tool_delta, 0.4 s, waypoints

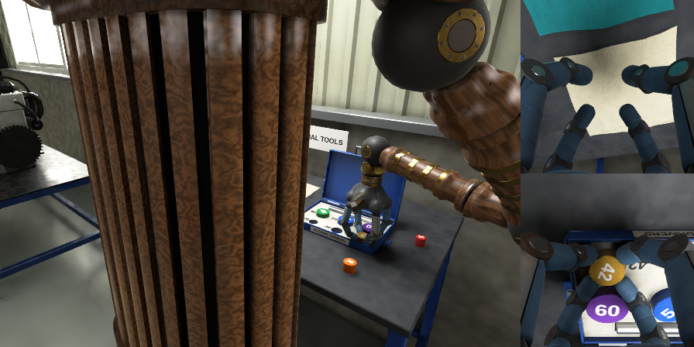R 333 543 880, 0 100 0, -10 0 100, 36, tips 0 -28 175, 28 -1 175, 0 27 175, -28 -1 175. L 47 422 1224, 0 100 0, -99 0 13, 53, tips 0 36 179, 36 0 179, 0 -36 179, -36 0 179. Base. Camera 579, 0 36 93, 100 -1 0

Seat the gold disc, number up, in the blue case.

R500500479500500500502t500499500i502500500m500502500r498500500 L500500500500500500499t500500500i500500500m500500500r499500500 B500500500
